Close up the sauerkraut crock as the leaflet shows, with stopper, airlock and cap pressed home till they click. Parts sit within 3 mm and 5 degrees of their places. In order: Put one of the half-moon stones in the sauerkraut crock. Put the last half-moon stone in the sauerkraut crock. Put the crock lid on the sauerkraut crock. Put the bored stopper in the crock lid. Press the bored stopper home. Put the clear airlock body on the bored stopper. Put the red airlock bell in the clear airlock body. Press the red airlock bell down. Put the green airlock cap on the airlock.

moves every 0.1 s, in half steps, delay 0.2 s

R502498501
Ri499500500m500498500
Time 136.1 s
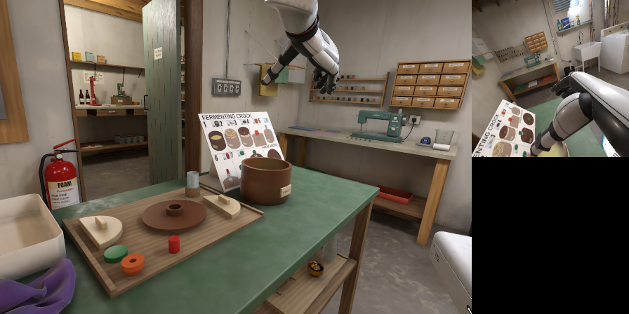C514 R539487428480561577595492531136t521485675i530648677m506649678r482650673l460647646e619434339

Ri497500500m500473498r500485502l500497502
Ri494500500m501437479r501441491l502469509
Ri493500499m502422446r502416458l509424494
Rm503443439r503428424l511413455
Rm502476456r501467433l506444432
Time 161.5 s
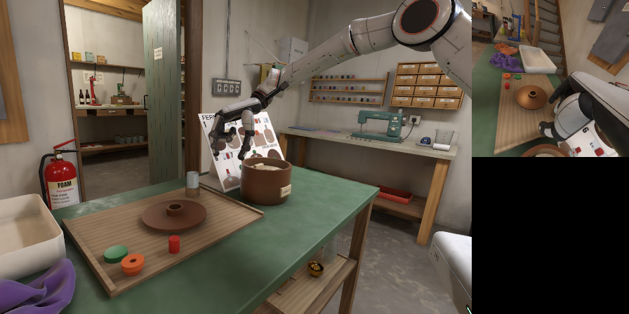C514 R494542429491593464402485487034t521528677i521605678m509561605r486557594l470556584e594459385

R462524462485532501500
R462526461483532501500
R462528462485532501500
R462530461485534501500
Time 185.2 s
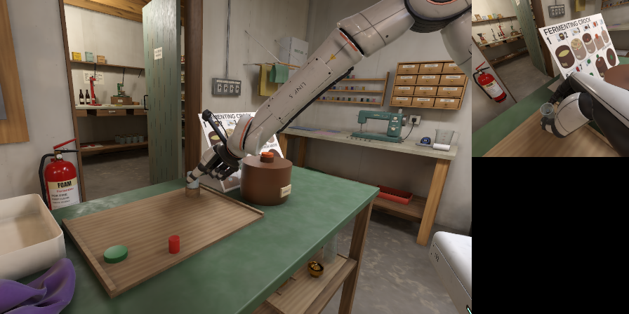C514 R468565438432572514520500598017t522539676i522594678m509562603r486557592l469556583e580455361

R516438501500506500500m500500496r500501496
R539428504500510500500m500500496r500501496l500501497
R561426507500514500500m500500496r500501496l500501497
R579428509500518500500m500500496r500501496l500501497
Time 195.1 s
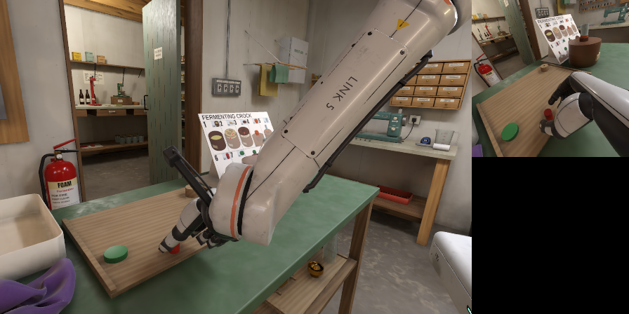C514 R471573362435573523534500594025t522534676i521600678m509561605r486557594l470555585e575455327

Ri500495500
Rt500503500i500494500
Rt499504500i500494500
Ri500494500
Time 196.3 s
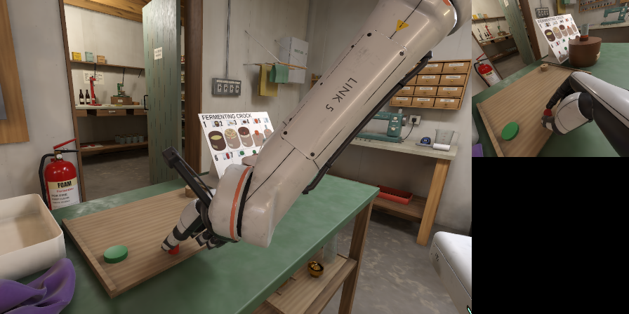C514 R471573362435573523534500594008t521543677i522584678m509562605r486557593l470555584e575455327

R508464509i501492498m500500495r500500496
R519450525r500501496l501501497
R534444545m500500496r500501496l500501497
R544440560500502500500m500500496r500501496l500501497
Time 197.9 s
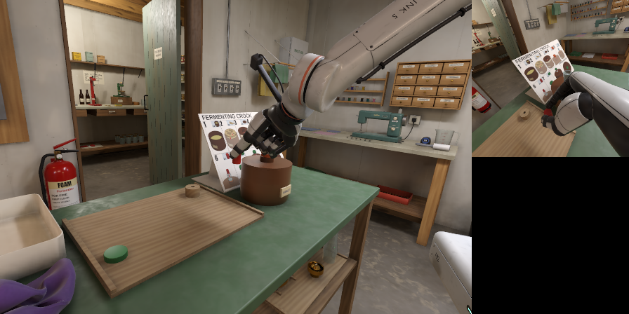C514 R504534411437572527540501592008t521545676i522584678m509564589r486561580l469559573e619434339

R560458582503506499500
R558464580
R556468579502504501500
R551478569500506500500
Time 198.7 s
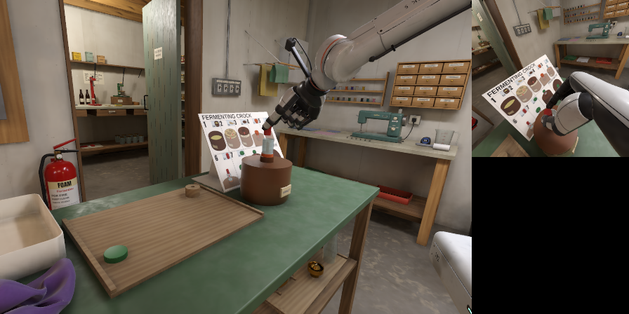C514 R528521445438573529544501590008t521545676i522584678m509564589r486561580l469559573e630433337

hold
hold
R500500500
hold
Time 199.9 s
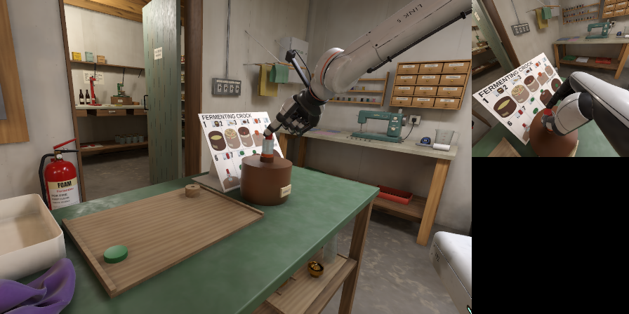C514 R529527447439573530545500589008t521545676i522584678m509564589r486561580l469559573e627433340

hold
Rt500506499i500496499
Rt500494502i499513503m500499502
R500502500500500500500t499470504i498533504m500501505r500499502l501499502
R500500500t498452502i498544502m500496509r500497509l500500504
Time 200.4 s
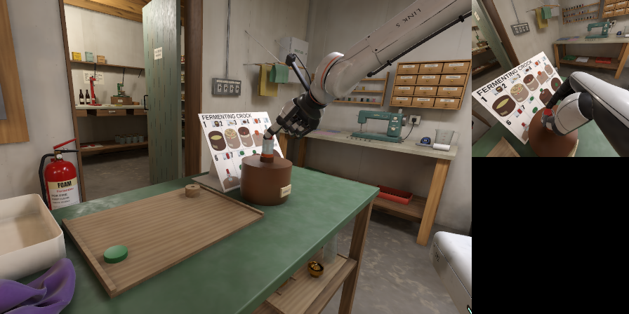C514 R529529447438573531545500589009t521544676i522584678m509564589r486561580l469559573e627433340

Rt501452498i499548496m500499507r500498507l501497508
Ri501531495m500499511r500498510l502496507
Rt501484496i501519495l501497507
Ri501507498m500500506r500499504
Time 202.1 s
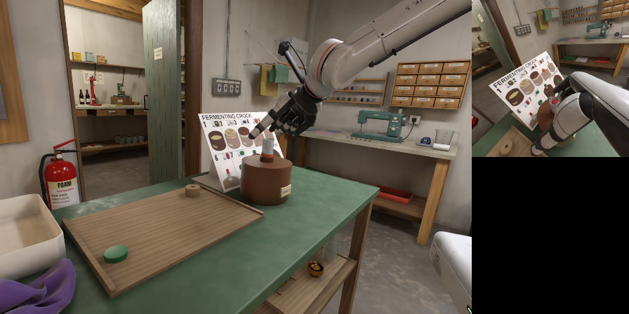C514 R521525432439573532545500589099t521485675i521648676m509562605r486557593l470555584e629433337

hold
hold
hold
hold
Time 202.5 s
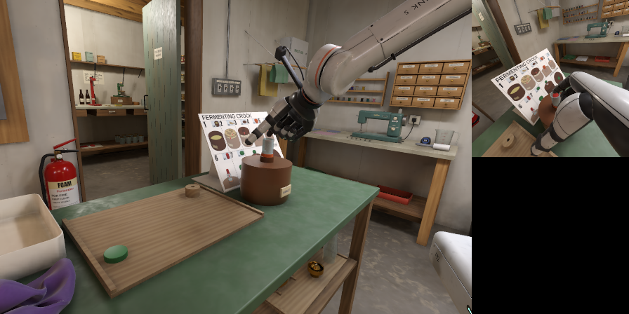C514 R519528429439573531545500589099t521485675i521648676m509562605r486557593l470555584e628433338

hold
R500500500
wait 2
R501502498
R502506501
R502512501
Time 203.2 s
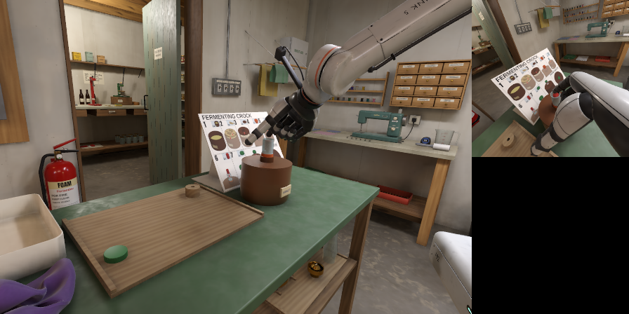C514 R519528429438573531545500589099t521485675i521648676m509562605r486557593l470555584e627433338

R502512501
R502508501
R502504501
R500504500
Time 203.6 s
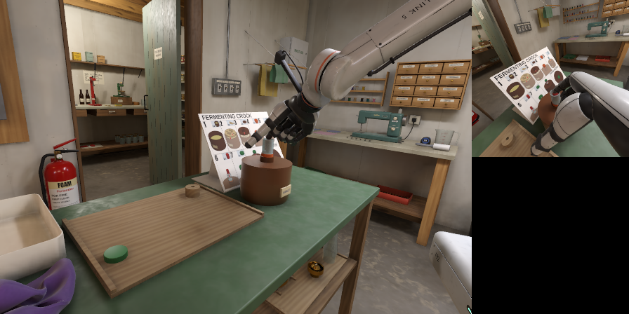C514 R519530429439573531545500589099t521485675i521648676m509562605r486557593l470555584e626433338

R501502498
R501500498
R501500498
R499500497
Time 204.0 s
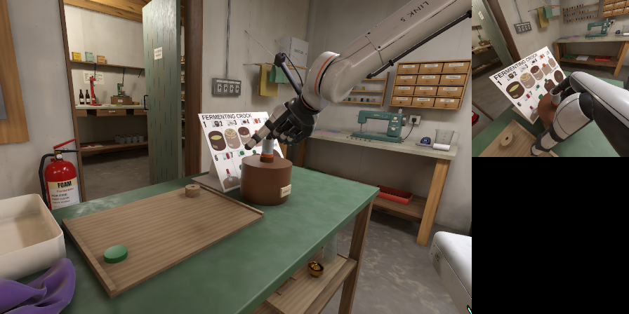C514 R519531429439573531545500589099t521485675i522649676m509562605r486557593l470555584e626433339

hold
R500498500
R502492501
R502486501
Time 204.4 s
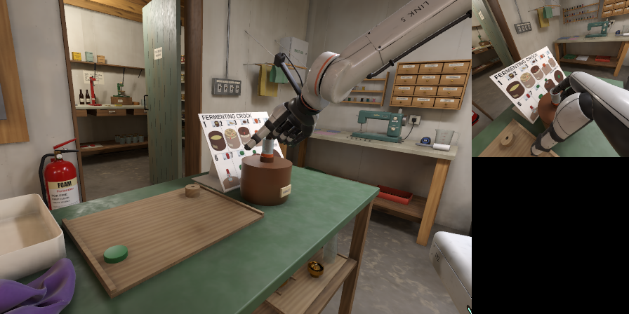C514 R519532429439573531545500589099t521485675i522649676m509562605r486557593l470555584e626433339

R500482500
R500484500
R502490501
R502496501
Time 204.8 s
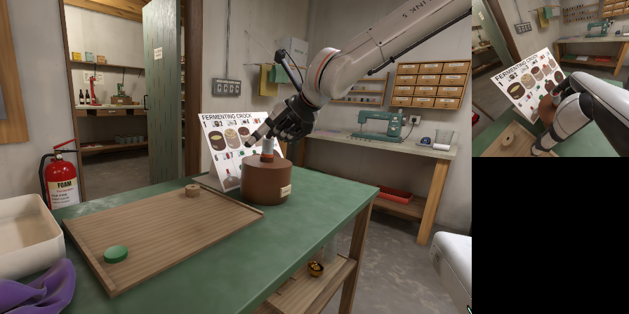C514 R519529429438573531545500589099t521485675i522649676m509562605r486557593l470555584e627433338

hold
hold
R501488498t500510501i500495501
R501474498t501515501i500489502
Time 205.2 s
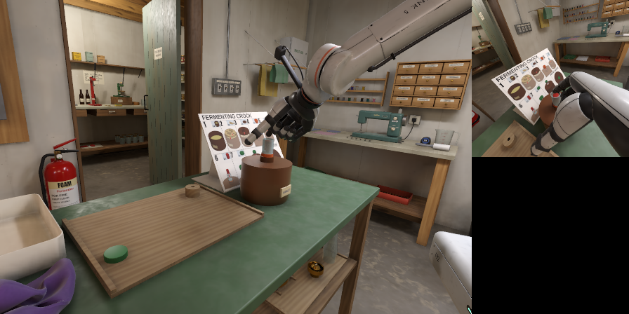C514 R519528429438573531545500589099t521485675i522648676m509562605r486557593l470555584e627433338

R496472494500498500500t500515501i500490501
R487478487500494500500t500512500i500488500
R474490477502488501500t500512500i500488500
R462502467503482499500t500513500i500487500
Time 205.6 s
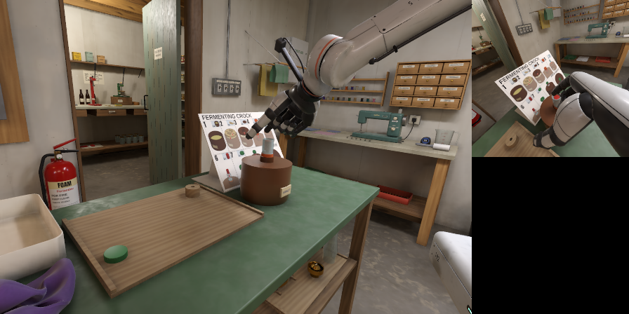C514 R518524428438573530544500590080t522499677i522638678m509562605r486557593l470555584e629433337

R453516457501476496500t500513500i500487500
R445522451500472494500t500511499i500487500
R443526450500470494500t500509495i500487494
R441528447502468494500t500509490i500488487
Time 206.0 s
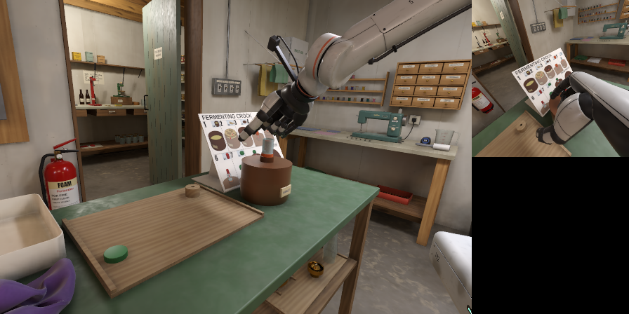C514 R509525419436574522530498595054t521515677i522620678m509562605r486557593l470555584e628433337

R443530448502468494500t501509484i500494491
R443532450499468496500t500504490i500496491
R442532452499468496500t500503492
R443534450500468494500t501506493i501495493
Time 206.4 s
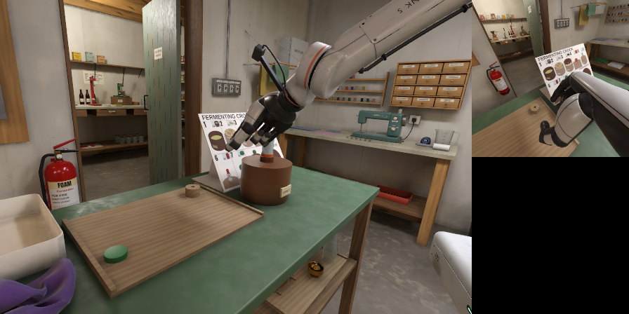C514 R496532407437577508507496600035t522528664i522607667m509562605r486557594l470555584e623434339

R445534451500468494500t500501498i500499497
R445534451499468496500
R443534450499468496500
R442534452499470496500
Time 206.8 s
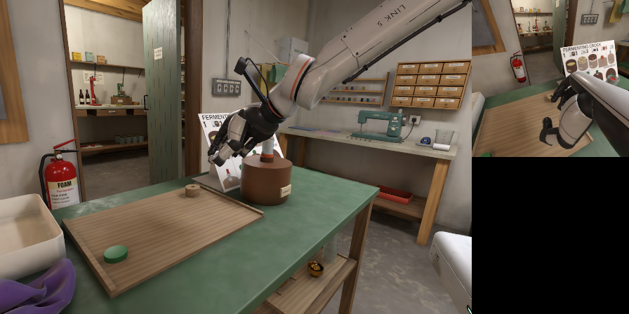C514 R483540395441581493483496598029t523532658i522602660m509562605r486557594l470555584e614435341

R443536450499468496500
R443536450499468496500
R440538451499468496500
R442538452501470498500
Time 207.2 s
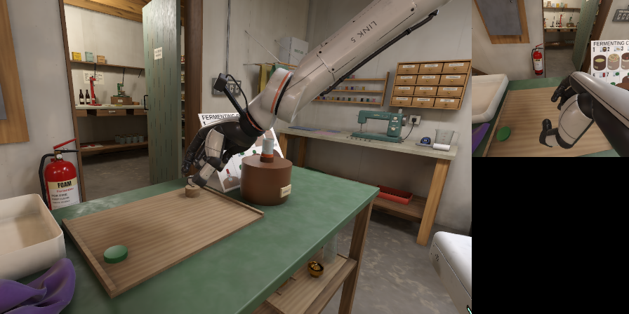C514 R470549383449583480459497591032t522529659i522603661m509562605r486557594l470555584e603438344

R441538449501470498500
R440536451501470498500
R439538453501470498500
R439540453501472498500
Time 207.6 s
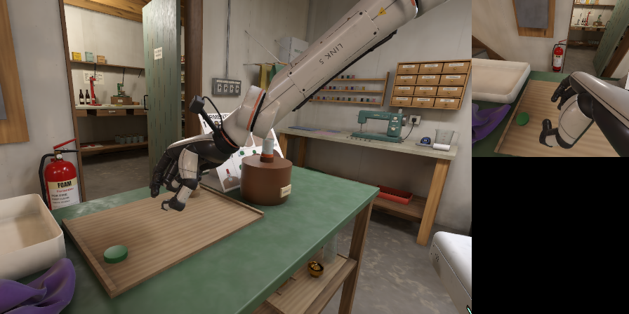C514 R459558372457585470441498581032t522529659i522603661m509562605r486557594l470555584e591444346

R445536457500476500500
R452534461500478500500
R461532471500484500500
R470526482497490501500
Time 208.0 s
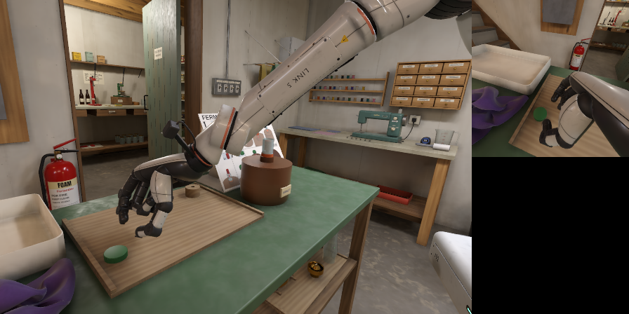C514 R448569361467587463425500567032t522529659i522603661m509562605r486557594l470555584e578453348

R482522490
R494522498499500502500
R499518502
R499514504
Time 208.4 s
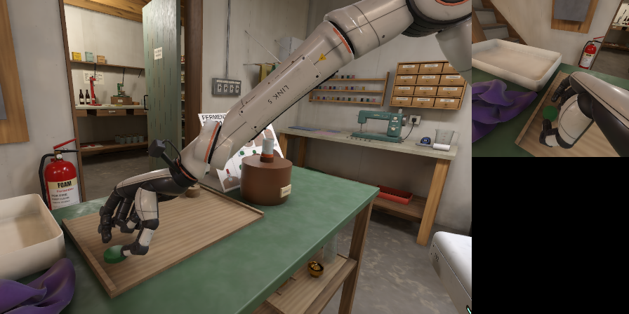C514 R442577355471587459419501559032t522529659i522603661m509562605r486557594l470555584e570460349

hold
R502502501
hold
hold
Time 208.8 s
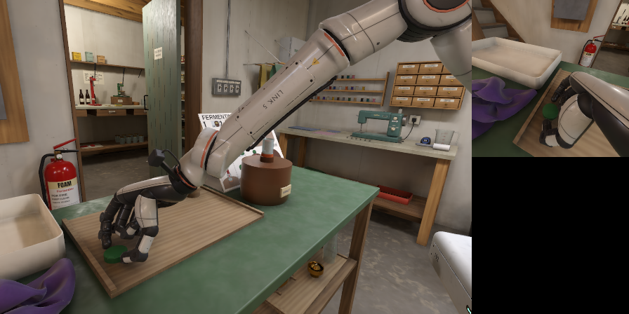C514 R441580356470586459420500559032t522529659i522603661m509562605r486557594l470555584e569462349

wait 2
R502496501
hold
R504496501
hold
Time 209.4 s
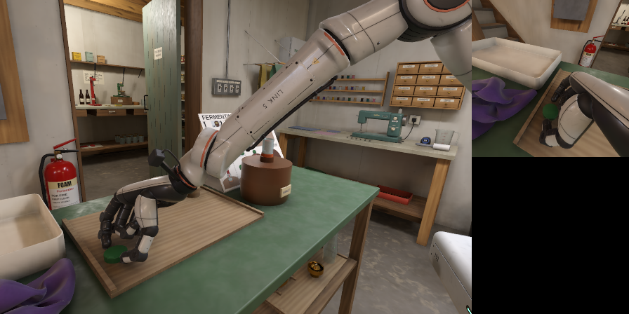C514 R441580356470586460420500560032t522529659i522603661m509562605r486557594l470555584e569462349

hold
hold
R502510501t501505496i501495496
R502518501
R502514501
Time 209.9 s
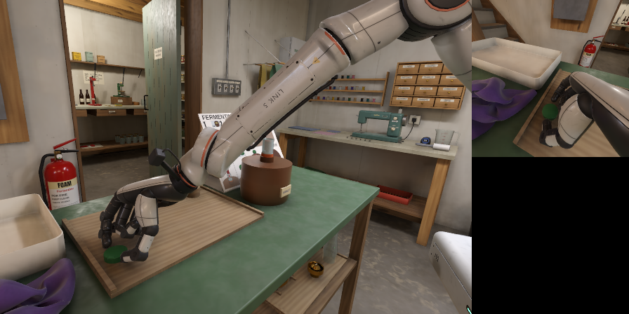C514 R441580356470586460420500560032t522530659i522603661m509562605r486557594l470555584e569461349

Rt500502499i501497499
R504504501i501495500
hold
Rt499502500i499500500
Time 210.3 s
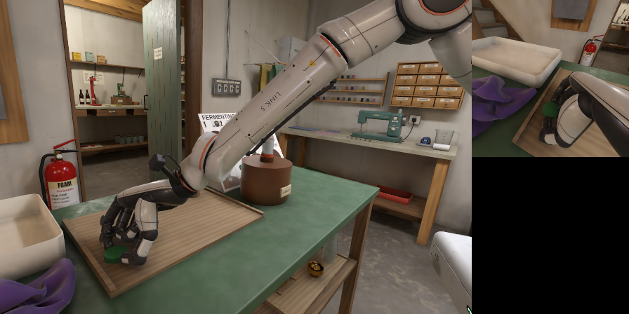C514 R441582356470586460420500560024t524534655i524598656m509562605r486557594l470555584e568463350

Rt500505499i500499499m500500498r500501499l501501499
Rt500508498i500497498m500499495r500500496l501501496
R502500501
R504488501t500506499i501496499m500500495r500500496l501501496
R507472504m500500495r500500496l501501496
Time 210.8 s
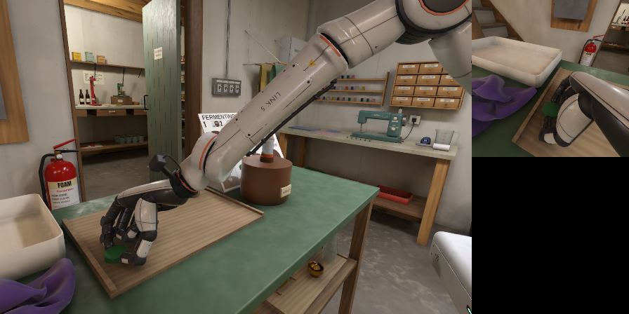C514 R442583356470586460420500560022t525536654i524597656m509562603r486557592l470556583e568463350

R519454519500502500500
R535446534t500503499i500497499m500500496r500501496l500501497
R552442553500504500500i500496499m500500496r500501496l500501497
R566442563500506500500t500504499m500500496r499501496l500501497
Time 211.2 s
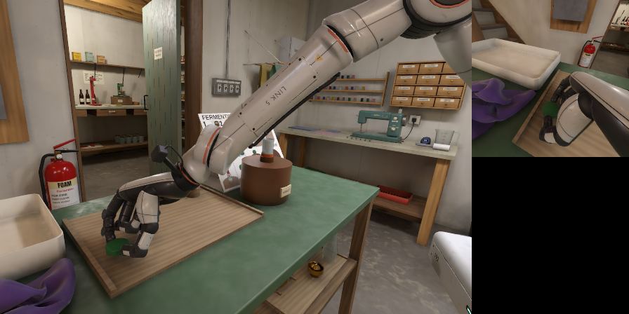C514 R443577357470587460420500560021t524537655i524597656m509561597r486557587l470557578e571459350

R571444567500508500500i500495499m500501496r499501496l500501497
R572446570498508499500i501495499
R572450570499506497500t500506499m500502498r500502498l500501498
R572452570499506497500m500502498l500501499
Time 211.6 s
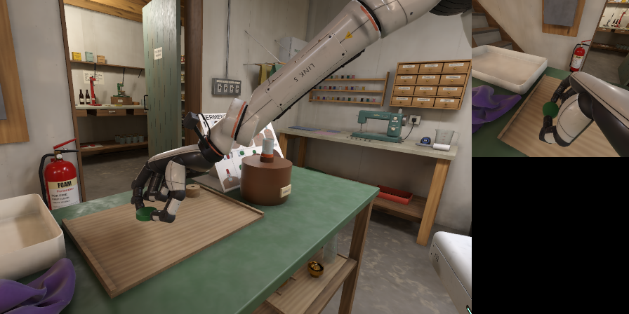C514 R455564370467586462423499564021t524536655i524597656m509562592r486558582l470558574e584450352

R573452572501508498500
R573454572501508498500t501505498r499502499
R573454574501508498500
R575456575499508497500
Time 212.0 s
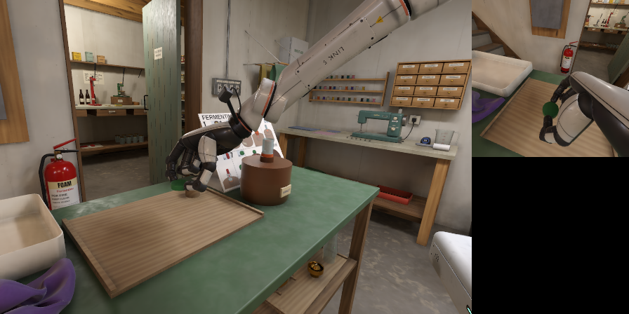C514 R468554384465586463427500568022t524537655i524597656m509564589r486560580l469559573e597442353

R575456575499508497500
R575458573501508498500
R575456575501508498500
R576458577501508498500
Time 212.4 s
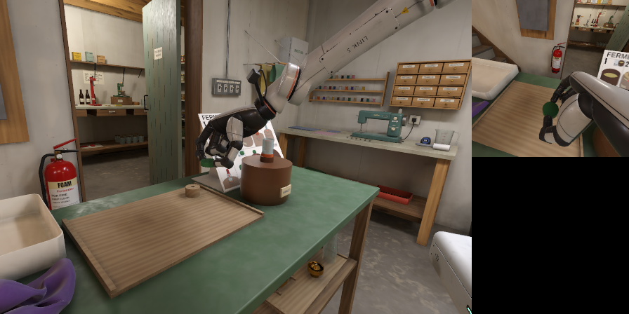C514 R485543402463586466432500573022t524537655i524597656m509564589r485561580l469560572e608438352

R575462575501508498500
R576464577500508500500
R576464577500508500500
R575470575501508498500
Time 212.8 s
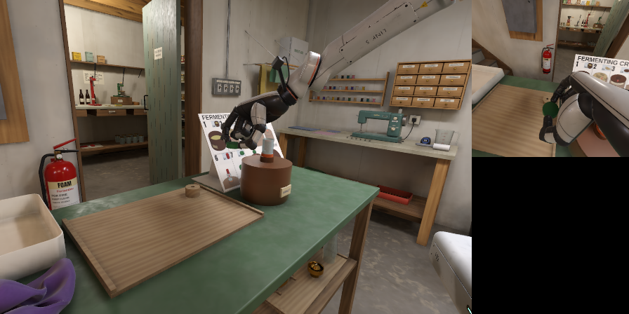C514 R501535419461586469437500578022t524537655i524597656m509564589r485561580l469560572e617436351

R575474575501508498500
R571484573501506498500
R561498564501506498500
R546512546
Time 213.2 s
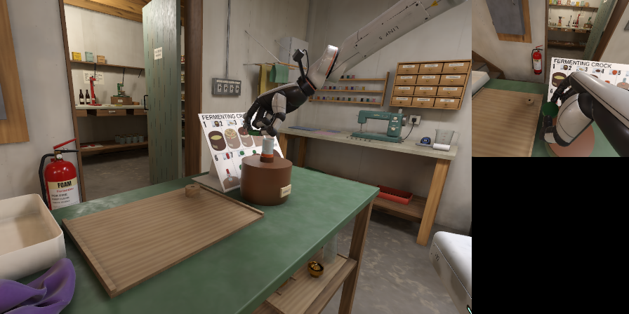C514 R514528434459586471442500581022t524537655i524597656m509564589r485561580l469560572e621435352

R526522525500502500500
R511522510
R504512501
Rt500504499
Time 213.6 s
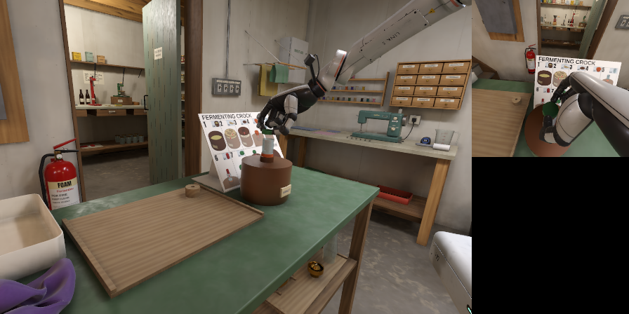C514 R526529447458586472445500583022t524537655i524597656m509564589r485561580l469560572e621436356

Rt500503499i500497499m500499501l501499501
Rt500502499i500498499m500499504r500499502l501499502
Rm500499505r500498504l501498503
Rm500499505l501499503
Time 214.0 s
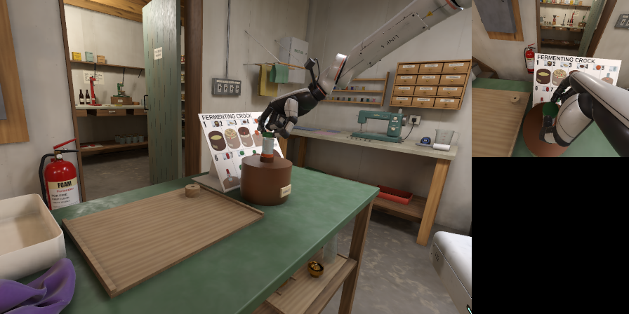C514 R527532448458586472445500584022t524536655i524597656m509564589r485561580l469559573e621437357

R501500498r500499503l501499503
R499500497
hold
R501498498
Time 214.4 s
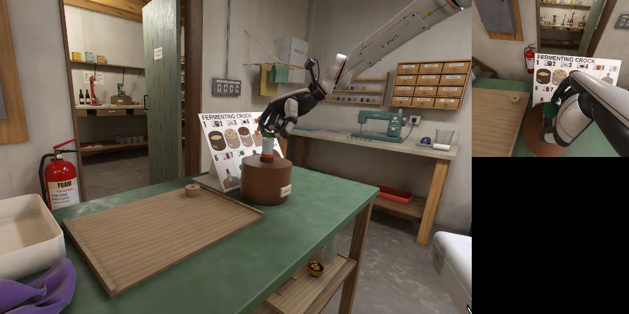C514 R527532448458586472445500583022t524536654i524597656m509562595r486559584l469557576e621437357

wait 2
R503500499t501505499i501495498
R503502499497500501500t501506499i501494498m500501498r500501497l500501498
R503506499497500503500m500501496l500501497
R502508501t500506499r500501496
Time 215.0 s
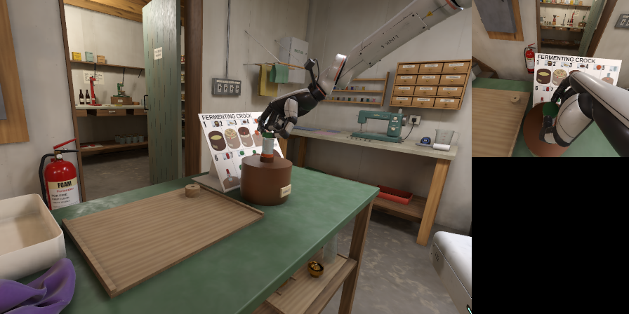C514 R527532447458586472445500583022t524536654i524597656m509562595r486559585l470557577e621437357

R501510498m500501497r500501497l500501498
R501508498m500501498l500501498
R501508498
R501508498
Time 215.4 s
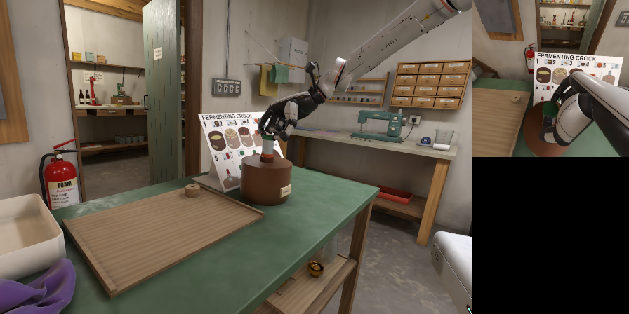C514 R527534447457585471445500583022t524537655i524596656m509564591r486560581l469559573e621437358

R501508498
R501506498
R503508499
R503510499t501507498i501493498m500500499r500501499
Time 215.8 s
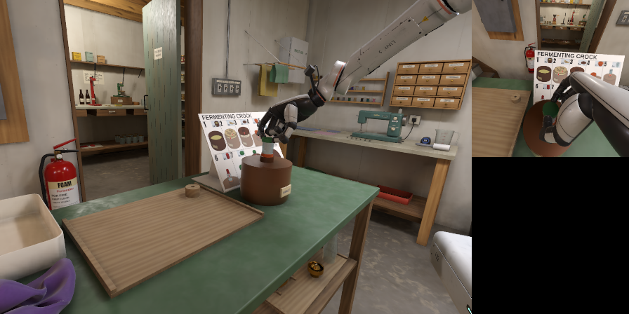C514 R527536447457585471445500583022t524537655i524597656m509564590r486560580l469559572e620437359

R501512498t500508498i501492498
R501516498t500510497i501491497
R501518498t500511497i501490497
R501518498t500512497i501489497
